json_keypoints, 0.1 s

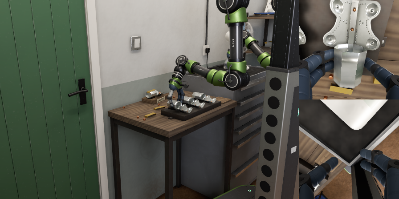R 408 -196 187, 0 0 -100, -52 -85 0, 39, tips 0 -29 145, 12 28 146, -12 28 146. L 358 342 68, 0 0 -100, -21 98 0, 48, tips 0 33 145, 12 -32 146, -12 -32 146. Base. Camera -891 1354 558, 80 -53 -28, -56 -83 -2
{"right": {"points": [408.7, -196.8, 307.2, 423.9, -171.2, 187.3, 392.9, -221.7, 187.2], "thumb": [0.0, -28.5, 145.2], "index": [11.5, 27.7, 146.4], "middle": [-11.5, 27.9, 146.4]}, "left": {"points": [358.3, 342.2, 187.6, 351.1, 375.0, 67.5, 365.2, 308.6, 67.7], "thumb": [0.0, 33.0, 145.1], "index": [11.5, -31.9, 146.4], "middle": [-11.5, -32.0, 146.4]}, "base": [0.0, 0.0, 0.000]}

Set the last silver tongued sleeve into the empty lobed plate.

{"right": {"points": [408.5, -196.8, 307.3, 423.7, -171.3, 187.3, 392.8, -221.6, 187.3], "thumb": [0.0, -28.7, 145.2], "index": [11.5, 27.0, 146.5], "middle": [-11.5, 26.9, 146.5]}, "left": {"points": [358.3, 341.3, 183.0, 352.5, 367.9, 63.2, 363.5, 316.1, 62.9], "thumb": [0.0, 23.4, 143.3], "index": [11.5, -23.3, 144.6], "middle": [-11.5, -23.3, 144.7]}, "base": [0.0, -0.1, 0.000]}
